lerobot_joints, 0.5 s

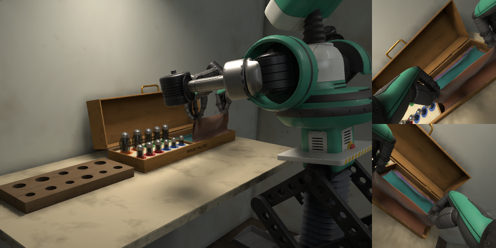R joints -43 126 38 108 77 -37 48, 558 -230 921, -1 1 -100, 98 20 -1, 0, tips 15 38 125, 22 50 126, 4 50 125, -13 47 122, -28 49 109. L joints 85 19 -80 98 42 -88 75, 540 -35 921, 1 1 -100, -100 0 -1, 0, tips 17 -39 124, 22 -52 126, 5 -49 124, -13 -47 121, -28 -49 110. Torso joints 226. Base. Camera -437 1055 1209, 67 -71 -21, -72 -69 2
{"right_j1.pos": -43.0, "right_j2.pos": 126.4, "right_j3.pos": 38.2, "right_j4.pos": 108.3, "right_j5.pos": 77.4, "right_j6.pos": -36.5, "right_j7.pos": 48.5, "right_grip.pos": 0, "right_thumb_x.pos": 15.3, "right_thumb_y.pos": 37.6, "right_thumb_z.pos": 125.0, "right_index_x.pos": 21.6, "right_index_y.pos": 50.3, "right_index_z.pos": 125.6, "right_middle_x.pos": 3.9, "right_middle_y.pos": 49.9, "right_middle_z.pos": 125.0, "right_ring_x.pos": -12.5, "right_ring_y.pos": 46.8, "right_ring_z.pos": 121.6, "right_little_x.pos": -27.7, "right_little_y.pos": 49.4, "right_little_z.pos": 109.5, "left_j1.pos": 84.9, "left_j2.pos": 19.4, "left_j3.pos": -79.9, "left_j4.pos": 97.8, "left_j5.pos": 41.9, "left_j6.pos": -87.8, "left_j7.pos": 74.7, "left_grip.pos": 0, "left_thumb_x.pos": 16.9, "left_thumb_y.pos": -38.7, "left_thumb_z.pos": 124.1, "left_index_x.pos": 22.4, "left_index_y.pos": -51.6, "left_index_z.pos": 126.0, "left_middle_x.pos": 4.6, "left_middle_y.pos": -48.7, "left_middle_z.pos": 123.9, "left_ring_x.pos": -12.8, "left_ring_y.pos": -47.1, "left_ring_z.pos": 121.4, "left_little_x.pos": -27.8, "left_little_y.pos": -49.2, "left_little_z.pos": 109.6, "t1.pos": 225.9, "forward.pos": 0.0, "left.pos": 0.0, "turn_left.pos": 0.0}

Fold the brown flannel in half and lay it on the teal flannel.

{"right_j1.pos": -48.6, "right_j2.pos": 130.8, "right_j3.pos": 39.0, "right_j4.pos": 102.1, "right_j5.pos": 77.3, "right_j6.pos": -32.6, "right_j7.pos": 49.0, "right_grip.pos": 0, "right_thumb_x.pos": 17.3, "right_thumb_y.pos": 57.8, "right_thumb_z.pos": 117.5, "right_index_x.pos": 20.1, "right_index_y.pos": 39.8, "right_index_z.pos": 121.7, "right_middle_x.pos": 4.4, "right_middle_y.pos": 45.3, "right_middle_z.pos": 122.5, "right_ring_x.pos": -12.5, "right_ring_y.pos": 46.7, "right_ring_z.pos": 121.6, "right_little_x.pos": -27.6, "right_little_y.pos": 49.4, "right_little_z.pos": 109.5, "left_j1.pos": 84.1, "left_j2.pos": 18.5, "left_j3.pos": -81.9, "left_j4.pos": 92.1, "left_j5.pos": 40.8, "left_j6.pos": -82.6, "left_j7.pos": 73.1, "left_grip.pos": 0, "left_thumb_x.pos": 17.0, "left_thumb_y.pos": -55.5, "left_thumb_z.pos": 117.6, "left_index_x.pos": 20.2, "left_index_y.pos": -39.5, "left_index_z.pos": 121.0, "left_middle_x.pos": 4.7, "left_middle_y.pos": -46.2, "left_middle_z.pos": 122.5, "left_ring_x.pos": -12.8, "left_ring_y.pos": -47.1, "left_ring_z.pos": 121.4, "left_little_x.pos": -27.7, "left_little_y.pos": -49.1, "left_little_z.pos": 109.6, "t1.pos": 225.3, "forward.pos": 0.0, "left.pos": 0.1, "turn_left.pos": 0.0}
